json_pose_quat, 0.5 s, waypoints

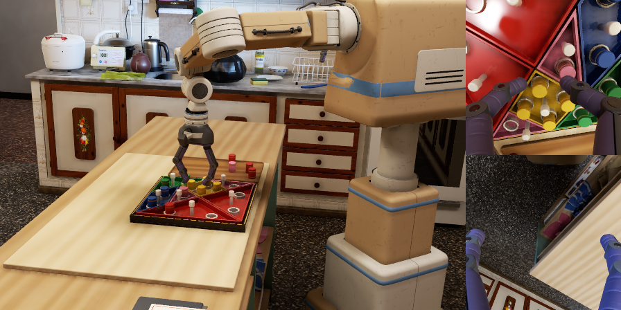R 400 -89 1172, 0 0 -100, 0 100 0, 126, tips 0 -74 146, 0 74 147. L 150 545 924, 0 1 -100, 73 69 1, 36, tips 0 27 146, 0 -26 147. Base. Camera -1087 1093 1430, 84 -45 -31, -46 -89 3
{"right": {"position": [0.400, -0.089, 1.172], "rotation": [0.001, 0.000, -1.000, 0.001], "gripper": 0.126, "thumb": [0.000, -0.074, 0.146], "index": [0.000, 0.074, 0.147]}, "left": {"position": [0.150, 0.545, 0.924], "rotation": [0.001, 0.396, 0.918, 0.004], "gripper": 0.036, "thumb": [0.000, 0.027, 0.146], "index": [0.000, -0.026, 0.147]}, "base": [0.000, 0.000, 0.000]}

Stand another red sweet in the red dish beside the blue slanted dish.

{"left": {"position": [0.258, 0.364, 0.923], "rotation": [0.002, 0.395, 0.918, 0.000]}}
